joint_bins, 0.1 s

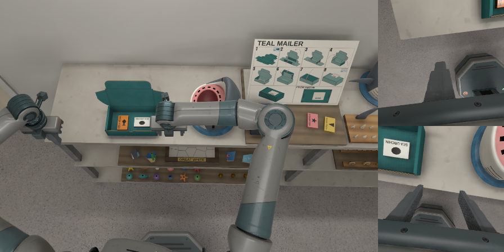R joints 109 20 -108 108 93 -73 86, 589 -35 108, 18 1 -98, 1 -100 0, 76. L joints 99 65 -85 112 98 -100 48, 528 392 161, 0 -1 -100, 1 -100 1, 0. Torso joints 611. Base. Camera 96 -105 1230, 42 0 -91, 0 -100 0

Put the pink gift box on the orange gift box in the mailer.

131 142 125 139 126 128 125 152 128 128 128 128 128 128 128 1 128 128 128 128
